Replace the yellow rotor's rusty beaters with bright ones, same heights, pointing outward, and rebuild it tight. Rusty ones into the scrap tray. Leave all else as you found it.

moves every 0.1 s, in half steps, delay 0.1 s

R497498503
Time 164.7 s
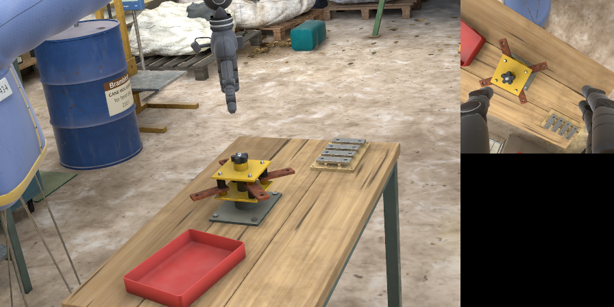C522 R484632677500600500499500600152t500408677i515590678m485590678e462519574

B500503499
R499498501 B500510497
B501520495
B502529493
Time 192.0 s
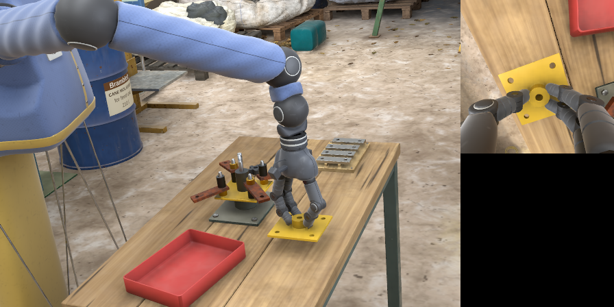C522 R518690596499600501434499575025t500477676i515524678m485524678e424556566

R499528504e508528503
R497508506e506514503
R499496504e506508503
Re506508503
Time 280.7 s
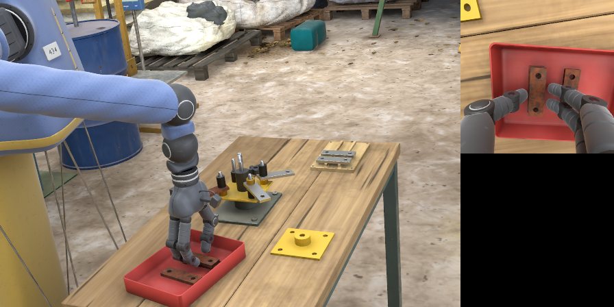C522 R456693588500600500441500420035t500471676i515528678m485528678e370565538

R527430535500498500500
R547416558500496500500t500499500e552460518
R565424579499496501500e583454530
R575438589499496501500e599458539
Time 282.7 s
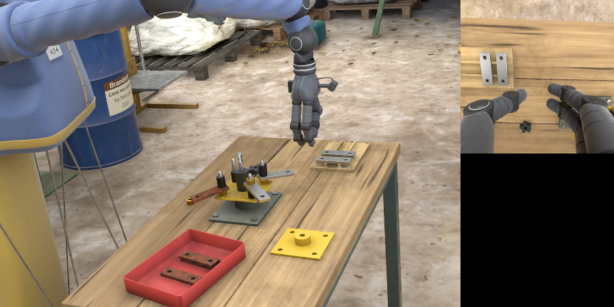C522 R539669686499600500456500410036t500470676i515528678m485528678e461550617

R572546586500496497500
R559558571500496497500
R531556540
R508542511
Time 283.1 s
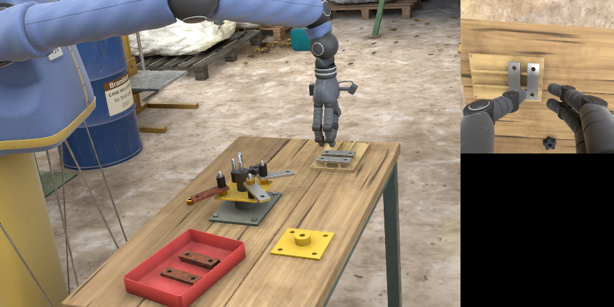C522 R551681701499600500458500409036t500470676i515528678m485528678e469559637

R497522497
hold
R499498501
hold
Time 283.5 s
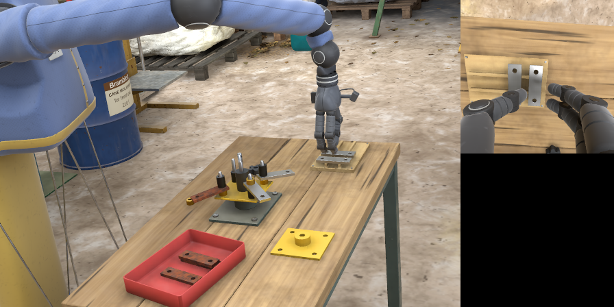C522 R551684700500600500458500409036t500470676i515528678m485528678e470561636

hold
hold
R497498500
hold
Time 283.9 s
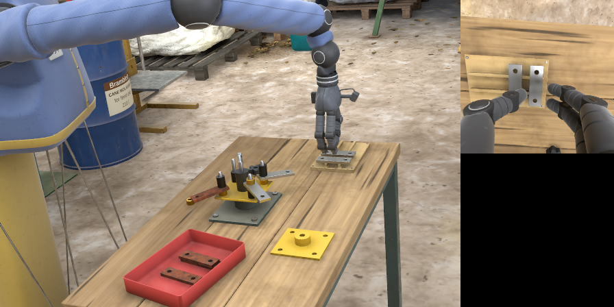C522 R551684701500600500458500409036t500470676i515528678m485528678e470561637

hold
R497500503
R497512503
R500524503
R500536503
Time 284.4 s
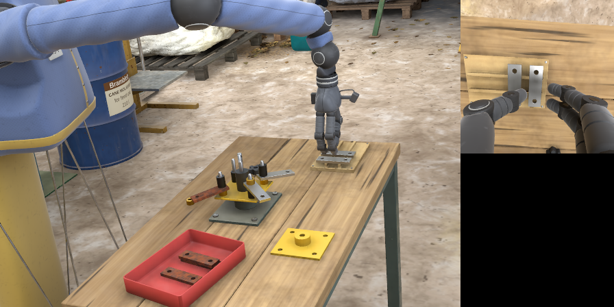C522 R551686700500600500458500409036t500470676i515528678m485528678e470563637

R499542501
R496536496
R493524493
R494510494
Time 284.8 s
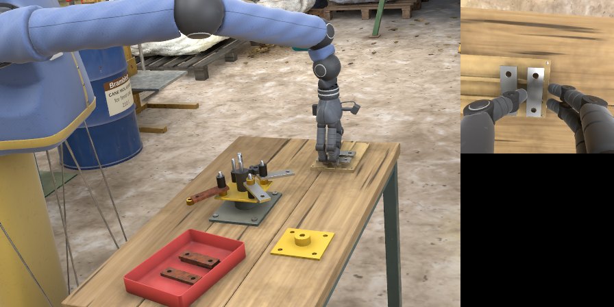C522 R551694700500600500458500409036t500470676i515528678m485528678e470568637

hold
Rt500501500
hold
hold
hold
